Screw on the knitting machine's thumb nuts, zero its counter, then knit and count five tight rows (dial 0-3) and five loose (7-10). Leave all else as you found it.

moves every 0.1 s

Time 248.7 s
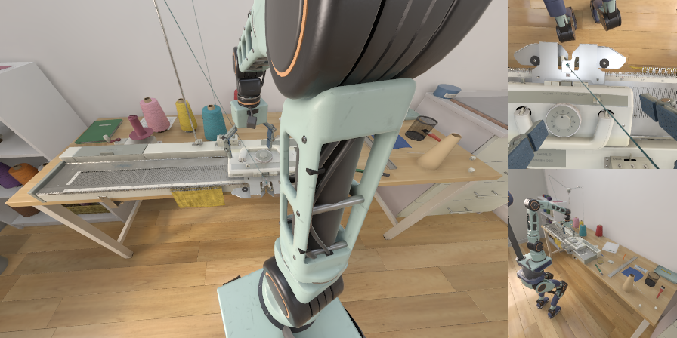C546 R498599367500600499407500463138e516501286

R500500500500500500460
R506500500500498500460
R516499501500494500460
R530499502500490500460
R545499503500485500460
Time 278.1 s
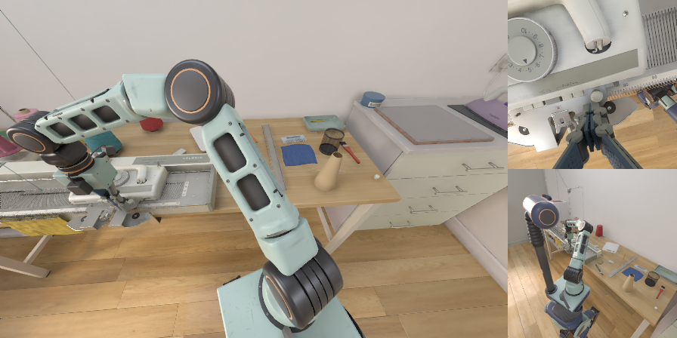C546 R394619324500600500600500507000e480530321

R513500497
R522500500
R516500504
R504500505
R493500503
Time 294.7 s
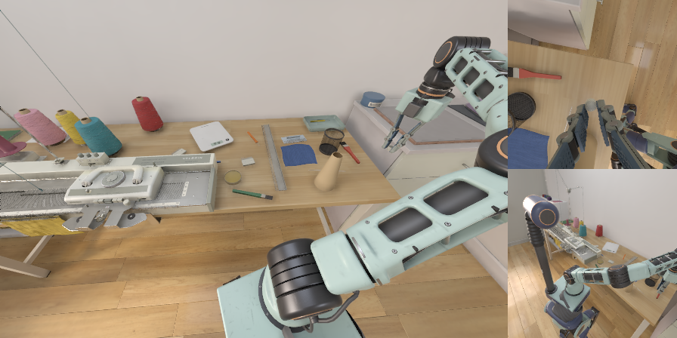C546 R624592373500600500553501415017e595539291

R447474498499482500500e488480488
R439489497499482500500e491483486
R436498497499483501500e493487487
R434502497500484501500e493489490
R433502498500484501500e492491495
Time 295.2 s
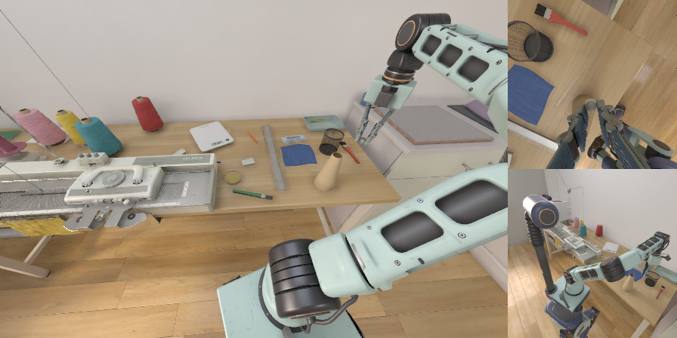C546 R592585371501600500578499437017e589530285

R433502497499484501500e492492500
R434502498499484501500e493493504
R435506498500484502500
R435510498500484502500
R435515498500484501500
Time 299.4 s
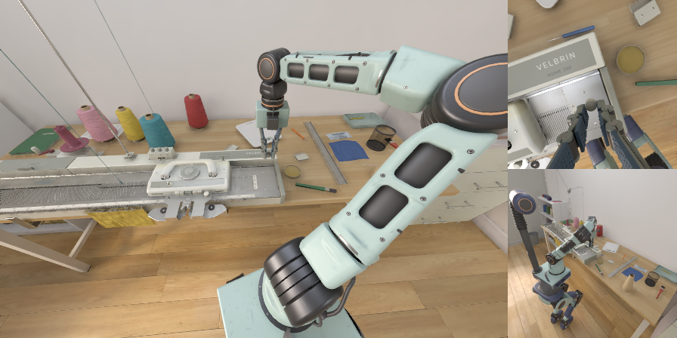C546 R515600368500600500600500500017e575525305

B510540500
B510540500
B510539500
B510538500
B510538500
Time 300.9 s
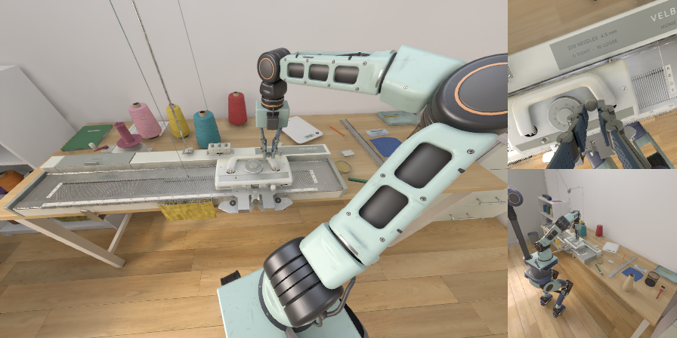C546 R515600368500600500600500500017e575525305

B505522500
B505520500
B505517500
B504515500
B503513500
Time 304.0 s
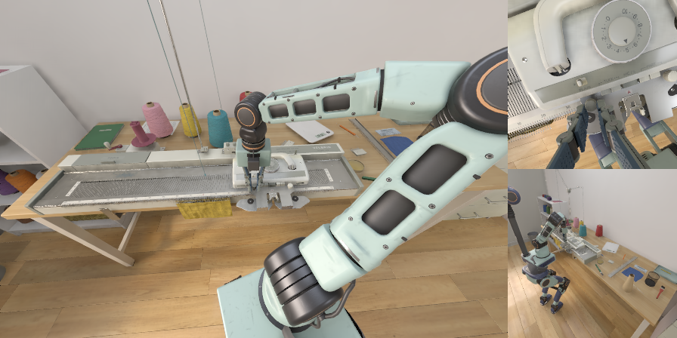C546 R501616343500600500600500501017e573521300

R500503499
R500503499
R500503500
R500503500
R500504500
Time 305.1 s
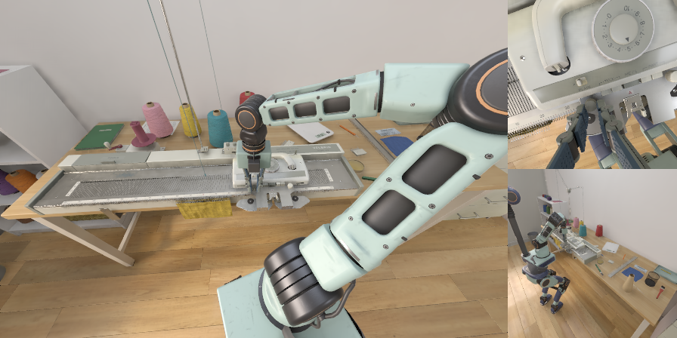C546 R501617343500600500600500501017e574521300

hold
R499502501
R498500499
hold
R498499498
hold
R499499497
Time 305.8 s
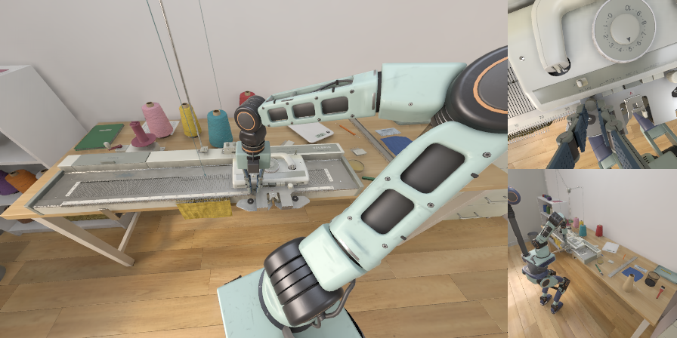C546 R501618343500600501600500501017e573521300

R500499497
hold
R501499497
R501499498
R501500499
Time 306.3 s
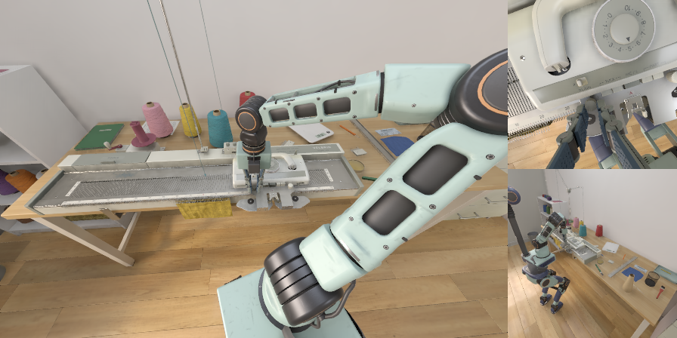C546 R501618343500600501600500501017e574521300

R500502499
R500504499
hold
R500503499
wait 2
R500501500
R501500501
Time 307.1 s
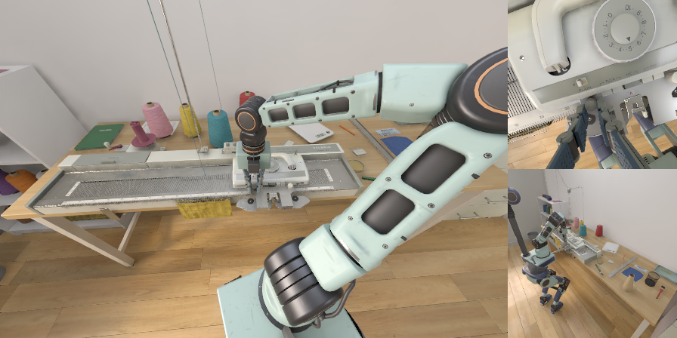C546 R501618343500600501600500501017e573521301

R500499501
R499499501
R498500500
hold
R498500499
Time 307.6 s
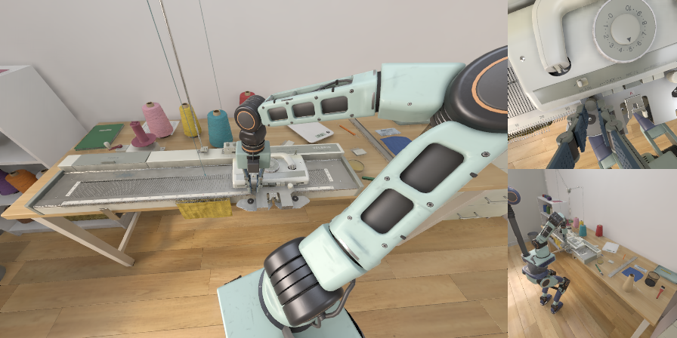C546 R501618343500600500600500501017e573521301

hold
R498500498
hold
R499500497
hold
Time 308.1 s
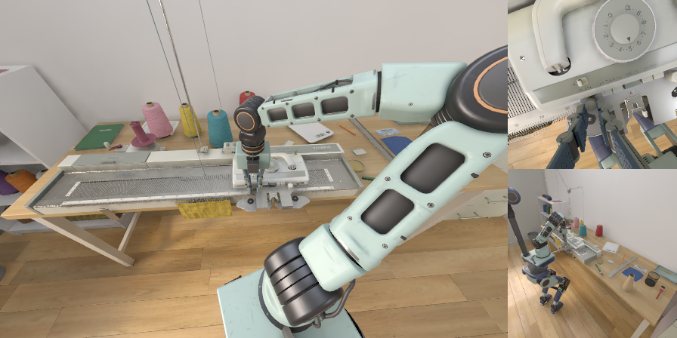C546 R501618342500600501600500501017e573521300

R500500496
hold
R501500497
R502500497
R502500498
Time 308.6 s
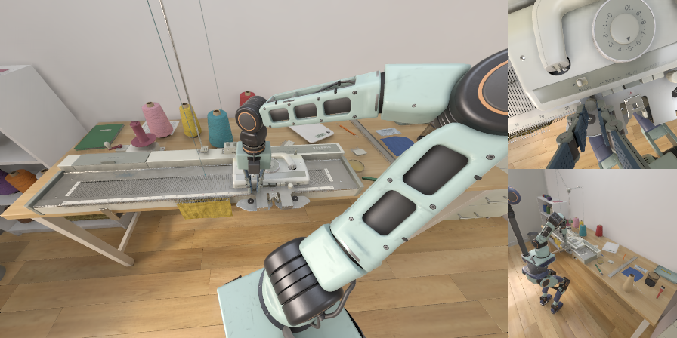C546 R501618342499600501600500501017e574521300

hold
R502500499
R502500500
R501500500
R500500500
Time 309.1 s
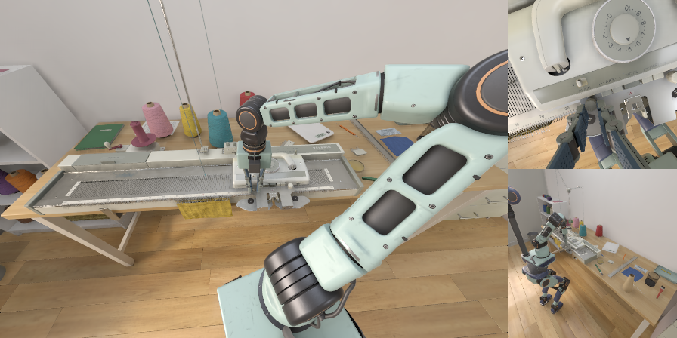C546 R501618343499600500600501501017e574521300

R500502500
R499504499
hold
hold
R500501499
R499500500
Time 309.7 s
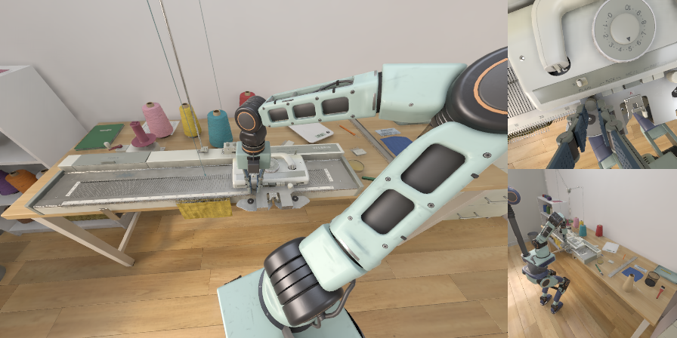C546 R501618343500600501600500501017e574521301

R499499499
hold
hold
R499500498
R500500498
hold
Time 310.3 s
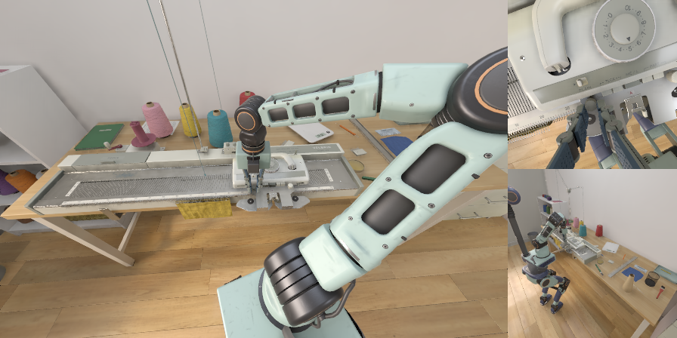C546 R501618342500600501600500501017e573521300

R501500498
hold
R501500499
hold
hold
R500500500
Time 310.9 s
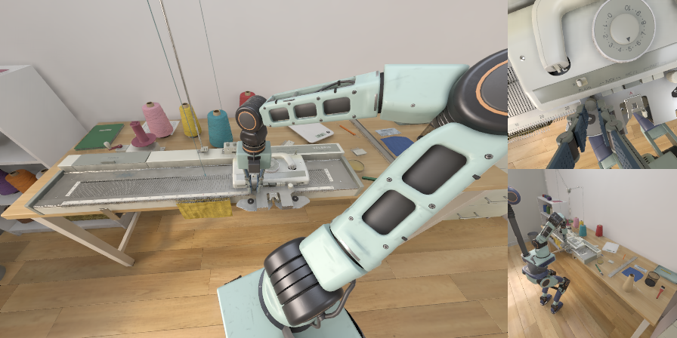C546 R501618343500600501600500501017e574521300

hold
R499500500
R499502499
R500503499
R500503499
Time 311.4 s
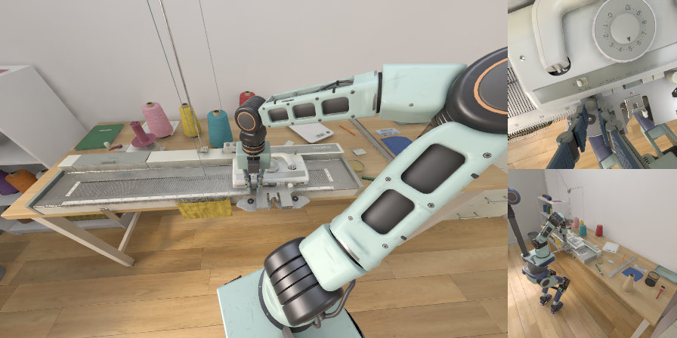C546 R501618343500600501600500501017e573521301

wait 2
R498501499
R497500499
R497499498
R498499497
hold
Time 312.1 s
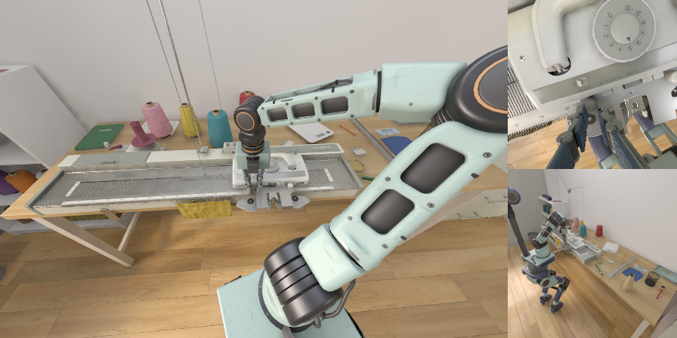C546 R501618342500600501600500501017e573521300

R499500496
R500500496499500501500
R501500496
R502500496
R502500497
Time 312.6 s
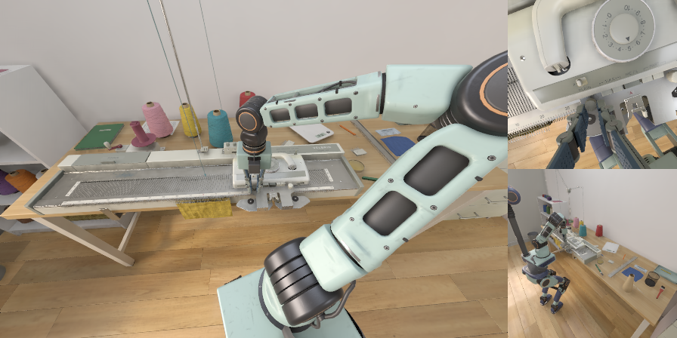C546 R501618342499600501600501501017e574521299

R502500498
R502500499
hold
R502500500
R501500501
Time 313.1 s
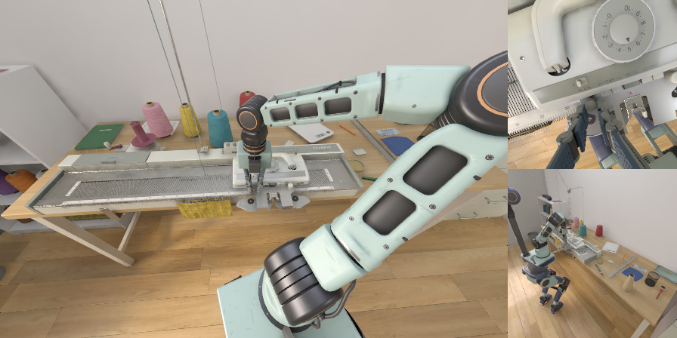C546 R502618343499600501600501501017e575522300

R500500501
R499500501
R499500501
R498500500
hold
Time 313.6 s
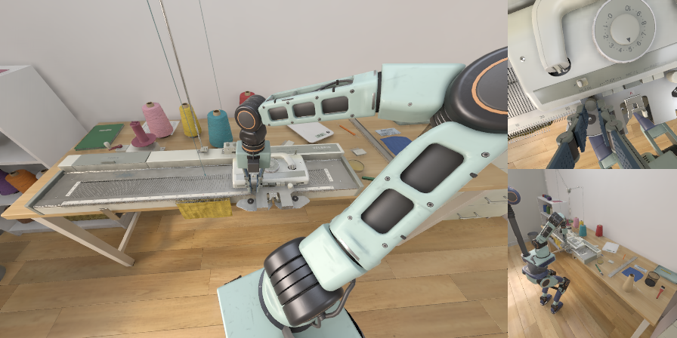C546 R501618343500600500600500501017e573521301

R497500499
hold
R499502498
R500504498
R500503499
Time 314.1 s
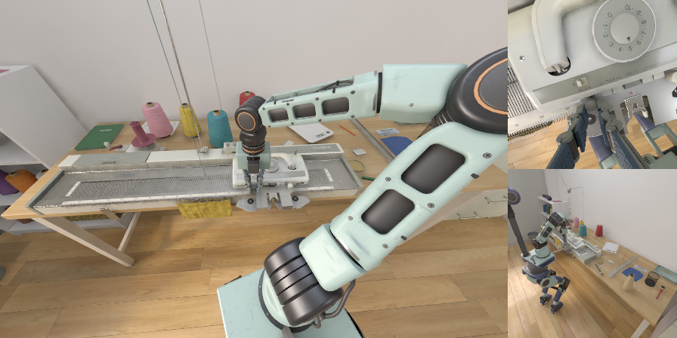C546 R501618343500600501600500501017e573521301

R500503499
hold
hold
R500503499499503500500e497497498
R500503500499506500500
R500503500500509500500
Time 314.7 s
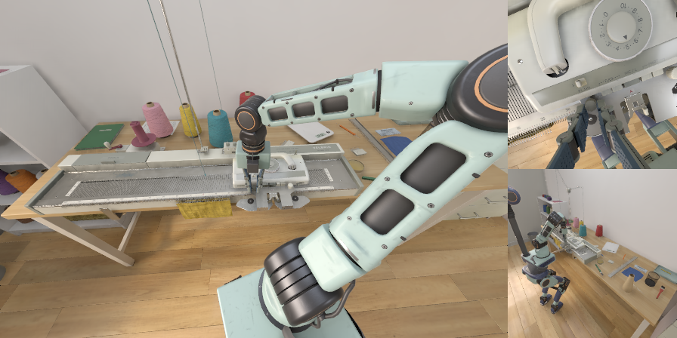C546 R501618343500600500600500495017e572520300

R500503500500511500500
R500503500500513500500
R499502500500514500510
R500502500500509500509
R500501500
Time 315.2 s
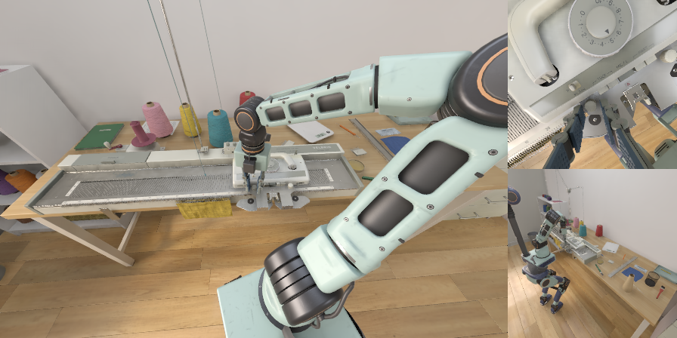C546 R501618343500600501597500476026e569517298

hold
R500500499500497500500
R502500492499482500500
R504499486499469500500
R504499489500476500500
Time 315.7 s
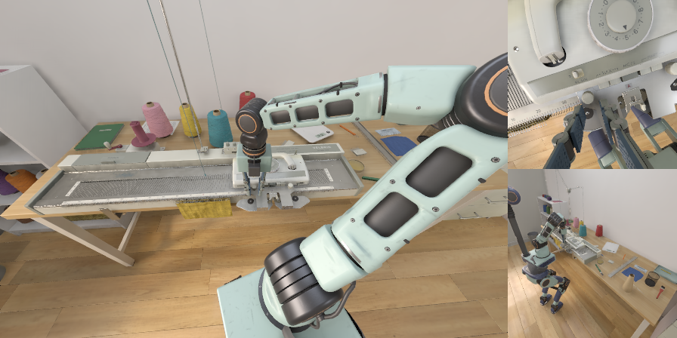C546 R502618339500600500600500505026e574521299

R502500496500492500474
R502501499
R505501501
R507500502500500500500
R507500502
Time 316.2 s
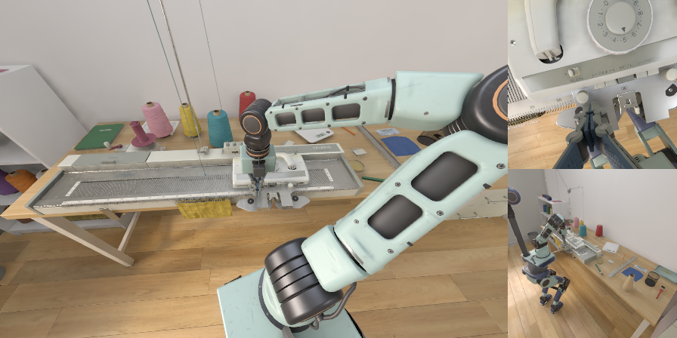C546 R504618339499600500600501508000e578523298

R504500504
R500500505
R494500503
R489500501
R485500501
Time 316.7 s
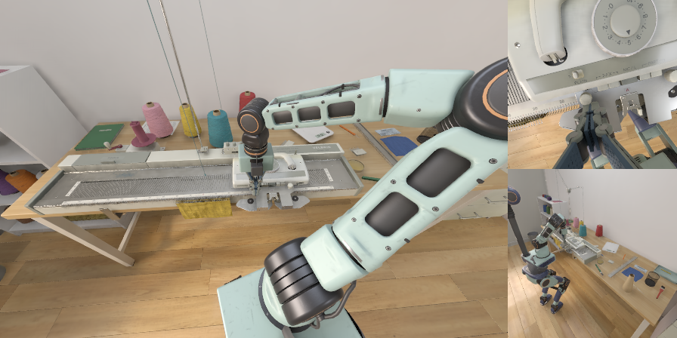C546 R502618340500600500600500508000e576523300

R485500501
R490500499
R498500497
R511500498
R521500500e515505486
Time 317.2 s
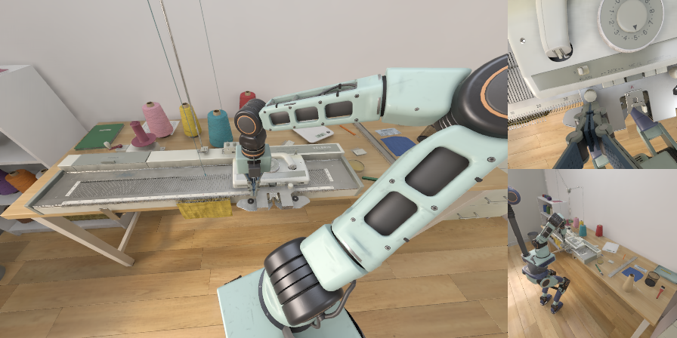C546 R502618339500600500600500508000e575522300

R516500504
R504500505
R494500503
R488500501
R484500501
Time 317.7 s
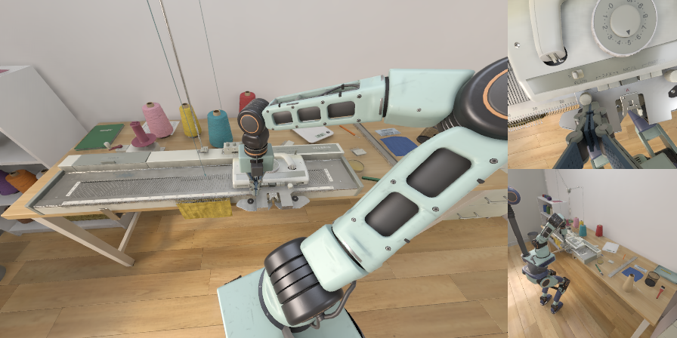C546 R502619340500600500600500508000e576522300

R485499501
R490499499
R498499497
R511500498
R520501500
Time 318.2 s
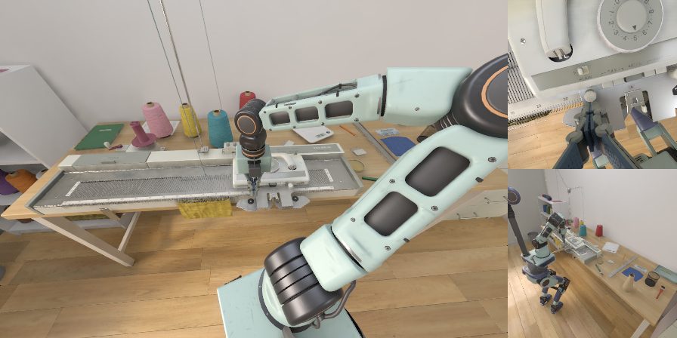C546 R502618339500600500600500508000e575522300

R515500503
R504500505
R495500504
R489500502
R485500501
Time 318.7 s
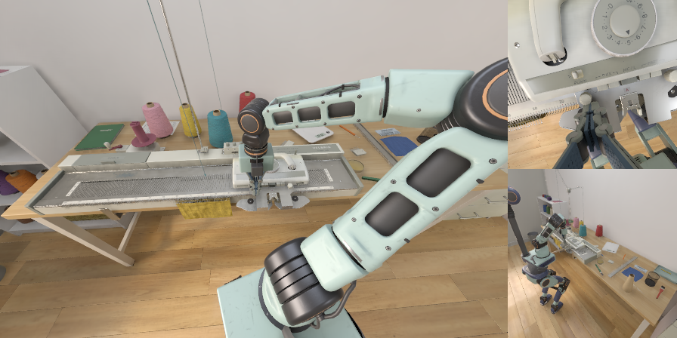C546 R502618340500600500600500508000e576523300

R485500501
R490500499
R496500497
R499500497
hold
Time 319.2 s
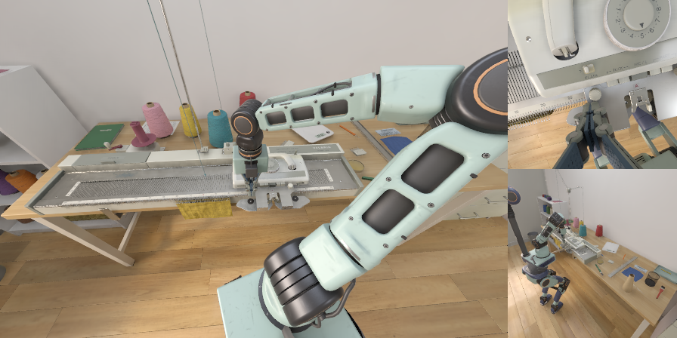C546 R499618339500600500600500508000e574521301

hold
R511500501
R521500502
R517500504
R505500505
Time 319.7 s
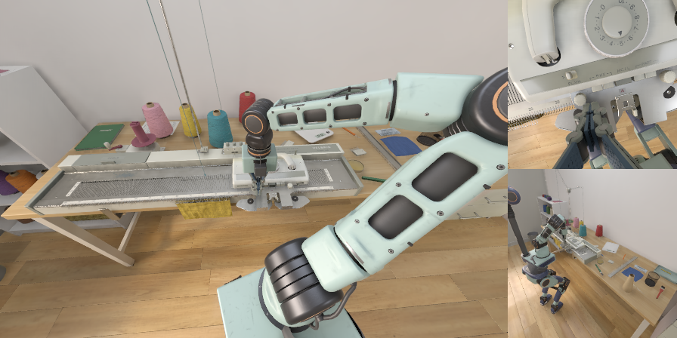C546 R505618340499600500600501508000e578524298

R494500503
R488500501
R484500501
R485500501e487493505
R490500499
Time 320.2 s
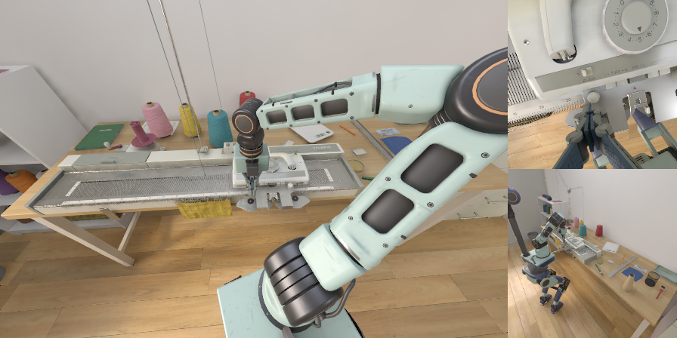C546 R499618340500600500600500508000e574521301

R498499497
R511500498
R521500500
R515500504
R503500505
